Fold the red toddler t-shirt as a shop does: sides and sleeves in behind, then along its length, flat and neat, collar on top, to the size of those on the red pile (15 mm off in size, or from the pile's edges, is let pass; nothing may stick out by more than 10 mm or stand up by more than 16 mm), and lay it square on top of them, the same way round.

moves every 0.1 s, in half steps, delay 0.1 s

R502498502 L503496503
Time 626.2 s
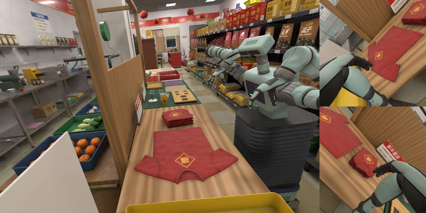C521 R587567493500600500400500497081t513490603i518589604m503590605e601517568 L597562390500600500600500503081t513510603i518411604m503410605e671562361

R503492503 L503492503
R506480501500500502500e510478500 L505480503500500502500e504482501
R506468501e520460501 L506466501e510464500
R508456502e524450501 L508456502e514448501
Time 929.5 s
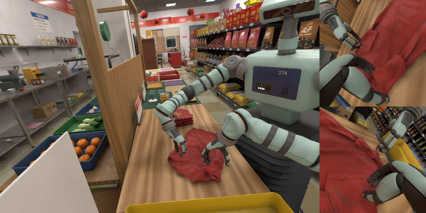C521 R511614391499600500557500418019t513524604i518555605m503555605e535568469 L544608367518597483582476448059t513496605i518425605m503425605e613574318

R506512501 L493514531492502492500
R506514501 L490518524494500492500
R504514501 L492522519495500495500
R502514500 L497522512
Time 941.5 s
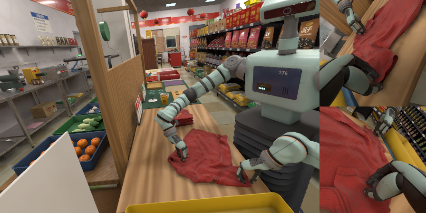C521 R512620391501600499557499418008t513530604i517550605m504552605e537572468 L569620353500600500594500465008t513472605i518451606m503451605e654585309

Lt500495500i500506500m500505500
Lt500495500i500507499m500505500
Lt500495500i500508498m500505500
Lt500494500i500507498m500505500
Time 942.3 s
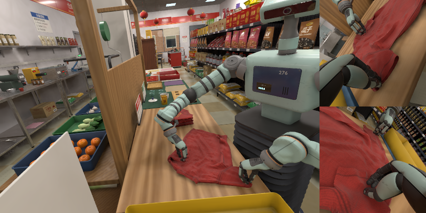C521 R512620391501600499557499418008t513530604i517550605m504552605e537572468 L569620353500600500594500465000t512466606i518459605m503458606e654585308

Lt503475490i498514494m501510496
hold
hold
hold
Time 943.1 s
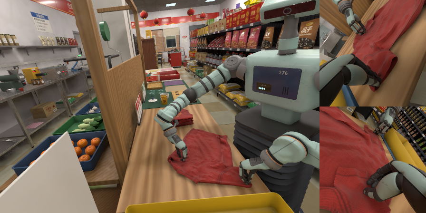C521 R512620391501600499557499418008t513530604i517550605m504552605e537572468 L569620353500600500594500465000t510463605i518462604m502460606e654585308

L500498500
L502494500
L502490500
L500490500
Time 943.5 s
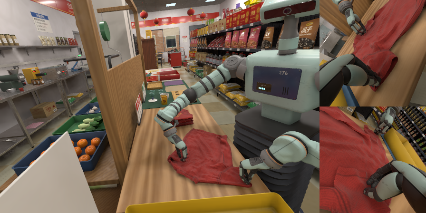C521 R512620391501600499557499418008t513530604i517550605m504552605e537572468 L569619353500600500594500465000t510462605i518462604m502460607e654584308

L498490502
L498490502
L500490502500498500500
hold
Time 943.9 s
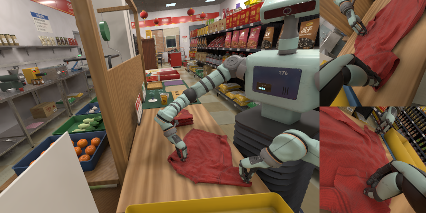C521 R512620391501600499557499418008t513530604i517550605m504552605e537572468 L569618353500600500594500466000t510462605i518462604m502460607e653584308

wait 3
L502496500
L504494499500502500500
L504492499
L504492499500502500500
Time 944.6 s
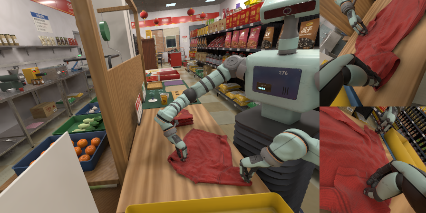C521 R512620391501600499557499418008t513530604i517550605m504552605e537572468 L569617353500600500594500465000t510462605i518462604m502460607e653583307

L504492499500504500500
L504492499500504500500
L504492499500504500500
L507494497
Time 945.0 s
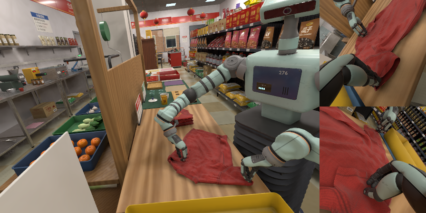C521 R512620391501600499557499418008t513530604i517550605m504552605e537572468 L570616352500600500593500463000t510462605i518462604m502460607e654582306

L507494497500502500500
L504496499500504500500
L502496500
hold
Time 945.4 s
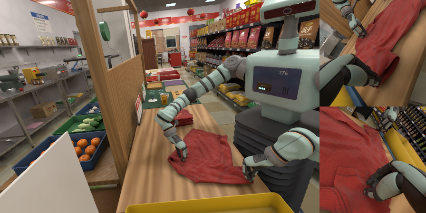C521 R512620391501600499557499418008t513530604i517550605m504552605e537572468 L571615351500600500592500461000t510462605i518462604m502460607e655581305

hold
hold
R501504504502500502500 L504498499
L509498498498500500500
R501502504502498500500 L509498498
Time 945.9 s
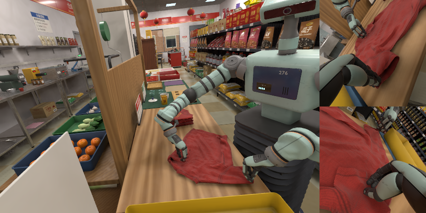C521 R512620391500600500557500418008t513530604i517550605m504552605e537572468 L571615351500600500592500461000t510462605i518462604m502460607e656580305

R499496504 L507500497
R499488504502496500500
R503478503502494502500t500499500m500499500 L502500502
R508474500502488502500
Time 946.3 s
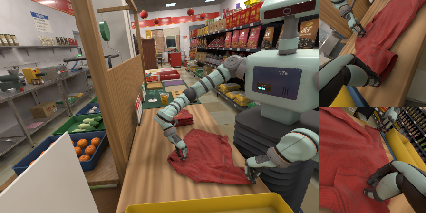C521 R511619391499600501559501419010t513529604i517551605m504552605e536570468 L572616350500600499592499461000t510462605i518462604m502460607e656580305

R513474499503482503500t500497500i500503500m500501500 L502498502
R515480499503480503500t500494500i500505500m500504500
R513484499503480503500t500495500 L500498502
R513488499503480503500
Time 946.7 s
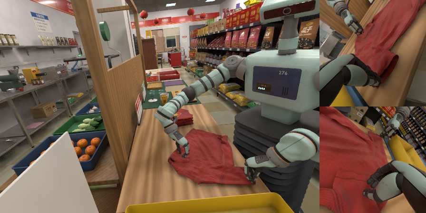C521 R514614391497600503571505429018t513524604i517555605m504555605e535567466 L572616351500600499592499461000t510462605i518462604m502460607e656580305

R513490499503484503500 L502498502
R513492499503488503500
R510496500502492500500 L502498500
R506496499502496500500
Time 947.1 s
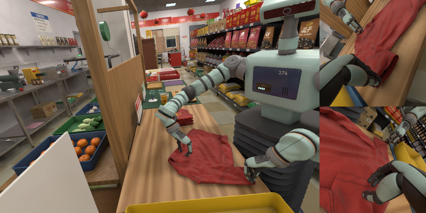C521 R516613391494600505577507436019t513524604i517556605m504555605e535566464 L572616351500600499592499461000t510462605i518462604m502460607e656580305

hold
L502498502
hold
R502498502
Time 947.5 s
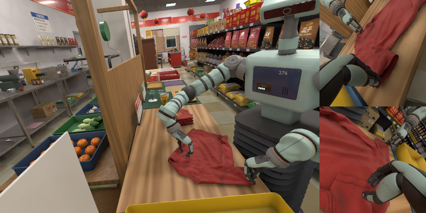C521 R516613390494600505577508437020t513524604i517556605m504555605e535566463 L572616351500600499592499461000t510462605i518462604m502460607e656581305

hold
R502498502
R501498504
hold
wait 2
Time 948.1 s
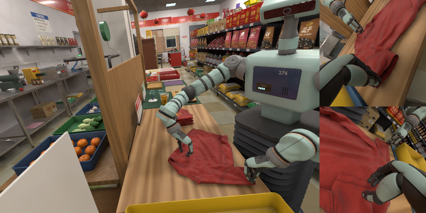C521 R516613391494600505577508437020t513524604i517556605m504555605e535566464 L572616351500600499592499461000t510462605i518462604m502460607e656581305

R504498501502498502500t500494500i500506500m500506500
R508498500503496505500t500493500i500507500m500507500
R513498499505496507500
R513498497506496510500
R513500497508496512500
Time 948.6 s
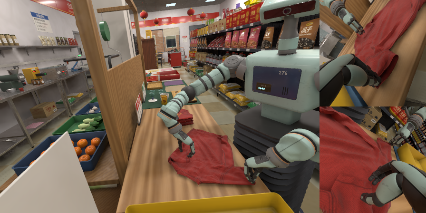C521 R518614390490599508578513439032t512517604i517562605m504562605e534566463 L572616351500600499592499461000t510462605i518462604m502460607e656581305

R515502495509496514500
R515502495509496514500
R513504495511496513500
R512506494511496515500
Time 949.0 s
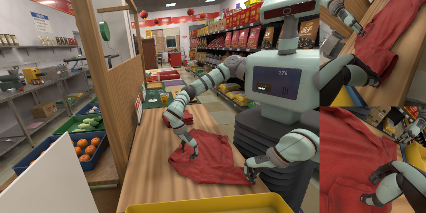C521 R520615389479597514578525443033t512517604i517562605m504562605e534565461 L572616351500600499592499461000t510462605i518462604m502460607e656581305

R512508494511498515500
R507508497508498512500
R502508500506498510500
R497506505
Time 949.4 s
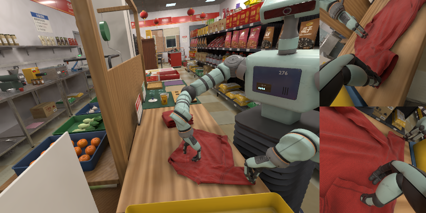C521 R521617388470593521576537447033t512517604i517563605m504562605e535565459 L572616351500600499592499461000t510462605i518462604m502460607e656581305

R494502509
R490500510
R490498510
R489498512
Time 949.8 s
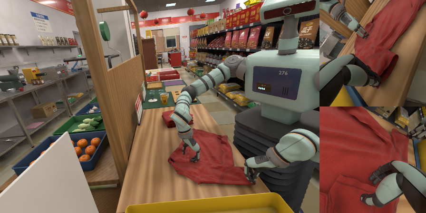C521 R519618390468592522576538447033t512517604i517563605m504562605e535565459 L572616351500600499592499461000t510462605i518462604m502460607e656581305

R487498511
R490496510
R492496508
R494496507
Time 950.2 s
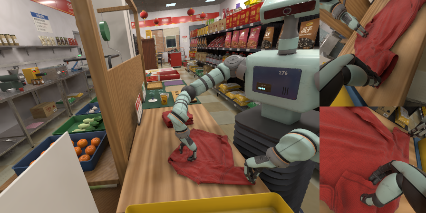C521 R517618392468592522576538448033t512517604i517563605m504562605e534564460 L572616351500600499592499461000t510462605i518462604m502460607e656581305

R497496505
hold
hold
hold
R500498502497502495500t500505500i500496500m500495500
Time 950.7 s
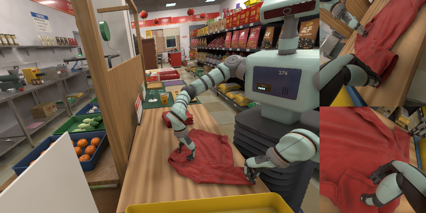C521 R516618392468592522576538448033t512517604i517563605m504562605e534564461 L572616351500600499592499461000t510462605i518462604m502460607e656581305

R498500502492502490500
R498500502488500483500i500495500m500495500
R499502504485500478500i500499500m500499500
R499502504481500475500t501508499i500495499m500498499
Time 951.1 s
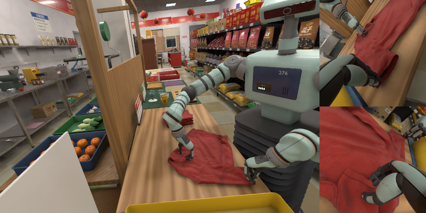C521 R515619392483598512580521444023t513522604i517558605m504557605e535566462 L572616351500600499592499461000t510462605i518462604m502460607e656581305

R499502504481500475500t501500500i500499500m500499500
R502500502486500480500t501506499i500495499m500497499
R502500502491500486500t501510497i500492498m500495499
R502498502494500492500t500509498i500494499
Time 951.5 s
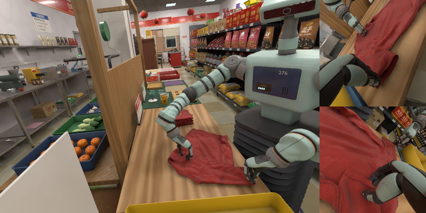C521 R516619392496600503582505443013t514528603i517553604m504554604e536569462 L572616351500600499592499461000t510462605i518462604m502460607e656581305

Rt500504499
Rt499499501i500500501
Rt499497501
Rt500497501i500501500m500500501
R502498500t500501500i500498500m500499501
R509498496500500498500t501508498i500494499m500497500
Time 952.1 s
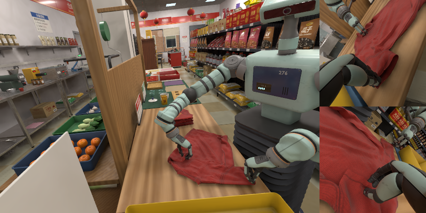C521 R516620392497600502582504443010t513529603i517551605m504552605e536569462 L572616351500600499592499461000t510462605i518462604m502460607e656581305

R511498496499500496500t501514495i500490497m500494498
R501498504t501514495i500490496m500494498
R494498509
R494496507m500496499
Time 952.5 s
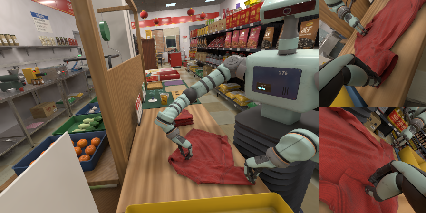C521 R516620392499600502582502442000t514535602i518547604m504547604e536569462 L572616351500600499592499461000t510462605i518462604m502460607e656581305

Rt501510496i499492497
Rm500496499
Rt501511496i499491497
hold
Rm500496498
Rt501512495i499490496m500495498
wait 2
R504494499502500502500
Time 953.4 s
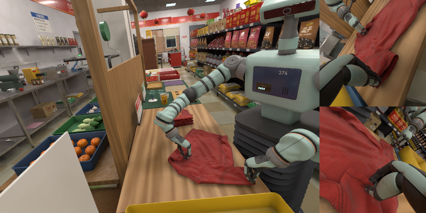C521 R516620392499600502582502443000t513535602i517547604m503546604e536569462 L572616351500600499592499461000t510462605i518462604m502460607e656581305

R507488497501500504500
R509482496503500505500
R511480496505500507500
R514478493505500507500
